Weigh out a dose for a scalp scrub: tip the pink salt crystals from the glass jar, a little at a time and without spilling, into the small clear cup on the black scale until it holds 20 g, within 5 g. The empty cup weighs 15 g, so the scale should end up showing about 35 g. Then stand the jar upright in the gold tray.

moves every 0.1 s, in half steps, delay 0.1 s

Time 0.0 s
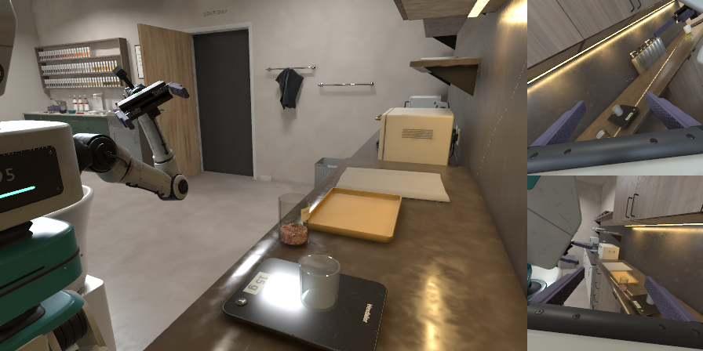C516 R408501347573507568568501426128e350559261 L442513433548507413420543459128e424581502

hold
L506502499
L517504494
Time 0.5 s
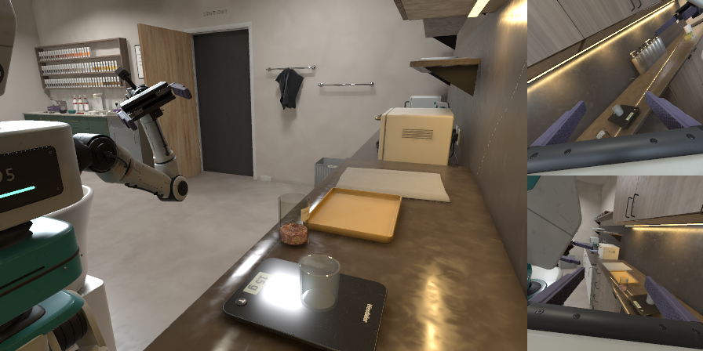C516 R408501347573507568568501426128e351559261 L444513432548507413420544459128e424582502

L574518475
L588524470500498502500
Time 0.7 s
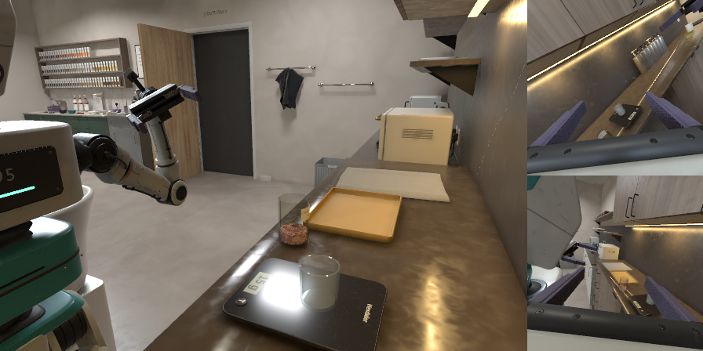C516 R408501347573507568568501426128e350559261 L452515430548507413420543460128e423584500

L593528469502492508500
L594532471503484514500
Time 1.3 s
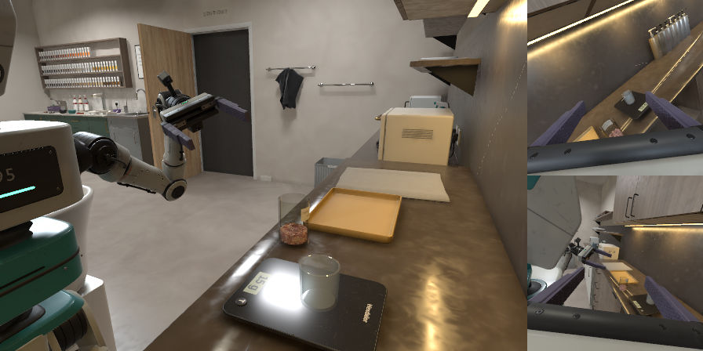C516 R408501347574507567568501426128e350559261 L478525421559520422421532448128e422580504

L547526491506474525500
L541526491506474525500
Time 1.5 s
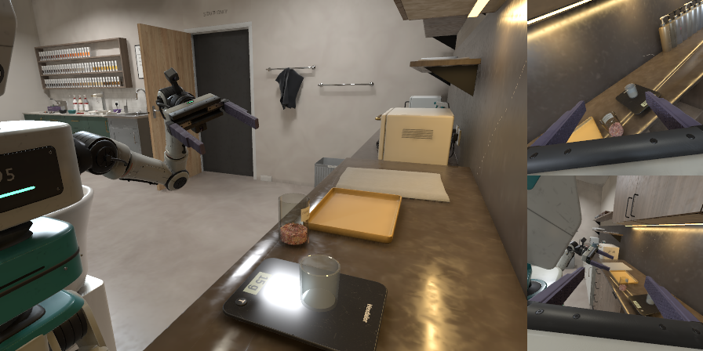C516 R408501347573507567568501426128e350559261 L484528420564528428423526442128e424572508

L537526492506474525500
L535526492507474523500
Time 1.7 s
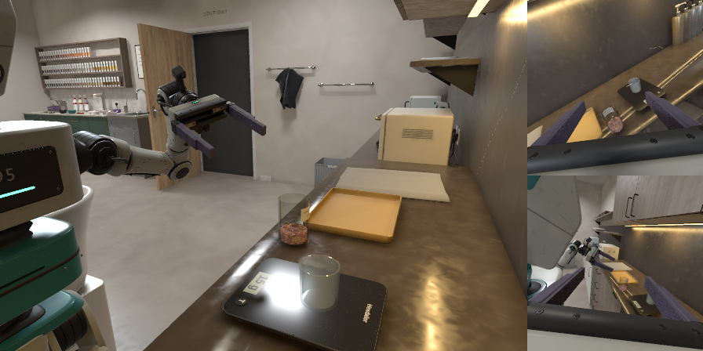C516 R408501347573507567568501426128e350559261 L488531419567536435427520435128e426564510

L532526495508474525500
L530526495506474525500
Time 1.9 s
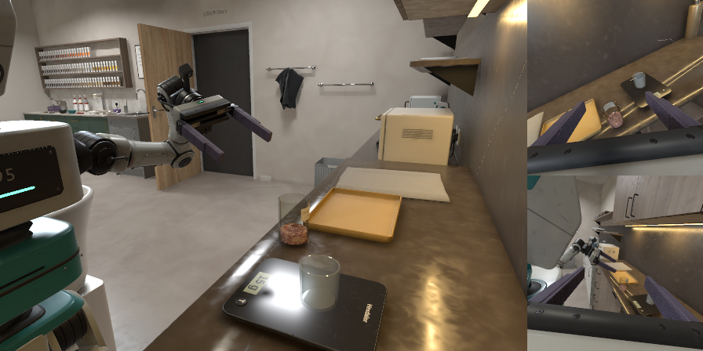C516 R408501347573507567568501426128e350559261 L492534418569544443432515429128e429555512

L525526494506476525500
L523526495508476525500
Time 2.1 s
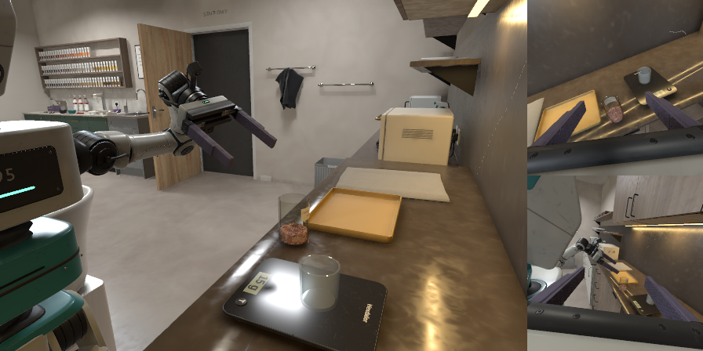C516 R408501347573507567568501426128e350559261 L495537417570552451438510422128e431544512

L520528498508476525500
L518528498506476525500
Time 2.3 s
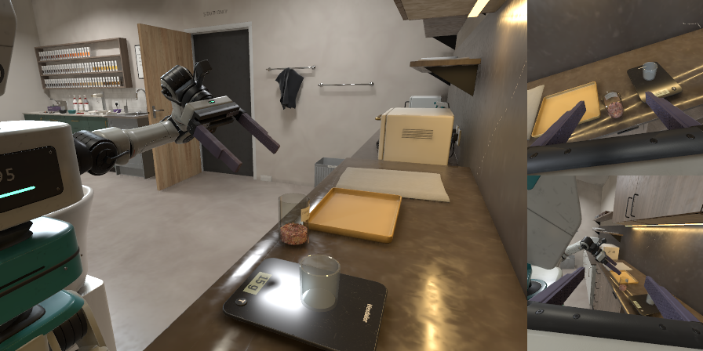C516 R408501347573507567568501426128e350559261 L497540417568560459444507417128e434534511

L516526498506476525500
L514526499508476525500e523434466
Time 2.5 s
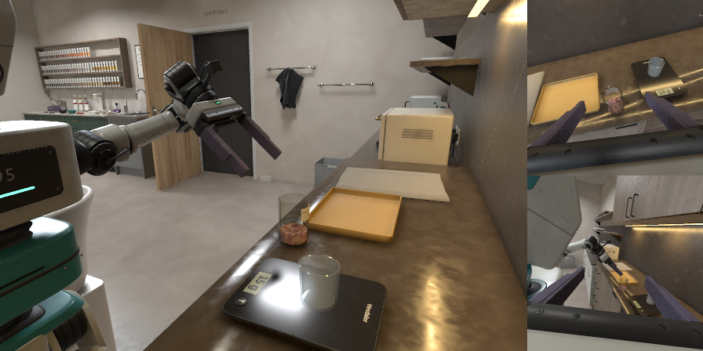C516 R408501347573507567568501426128e350559261 L499543417565568466452503412128e436525508

L514526499508476525500
L512528499506476525500
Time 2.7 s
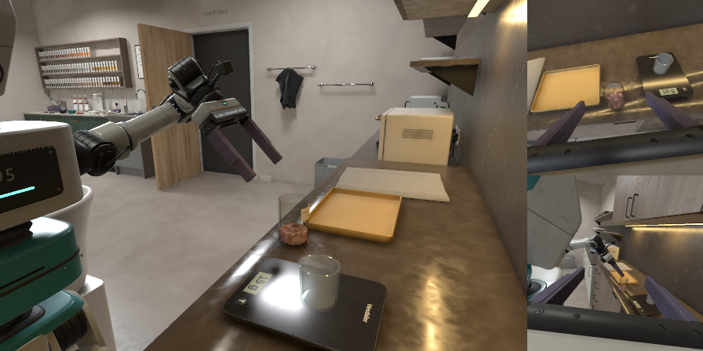C516 R408501347574507567568501426128e350559261 L501546417561575474460502408128e438517504

L512528499505478521500
L512528497504484518500
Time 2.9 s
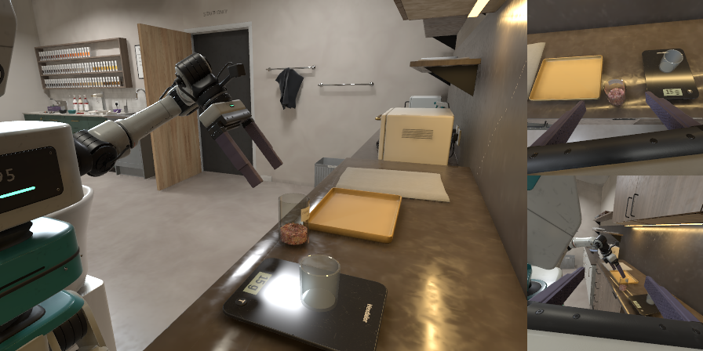C516 R408501347573507567568501426128e350559261 L502549417556581481468500405128e441511500

L512526497503488512500
L512520499501494506500
